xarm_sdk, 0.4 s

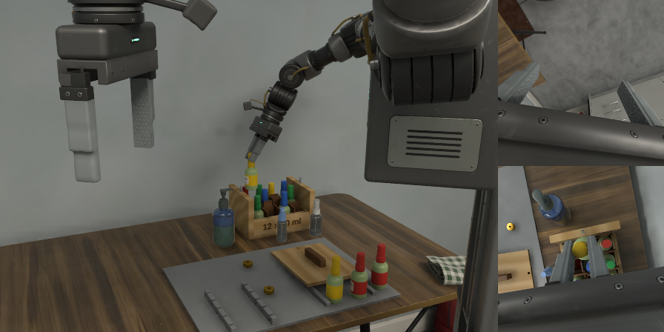R 479 -625 985, 40 30 -87, 60 -80 0, 19. L 368 445 1300, 0 0 -100, 0 100 0, 110. Base. Camera 127 914 1441, 22 -93 -29, -97 -23 0
right.set_servo_cartesian([479.0, -625.3, 985.1, -179.9, -30.0, 36.8])
right.set_gripper_position(143)
left.set_servo_cartesian([368.0, 445.1, 1299.9, -180.0, 0.0, -180.0])
left.set_gripper_position(850)
base.move(0.0, 0.0, 0.0)

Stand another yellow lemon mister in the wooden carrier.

right.set_servo_cartesian([479.0, -625.9, 960.1, -179.9, -30.0, 36.9])
right.set_gripper_position(106)
left.set_servo_cartesian([367.9, 445.2, 1299.9, -180.0, 0.0, -180.0])
base.move(0.1, 0.0, 0.0)
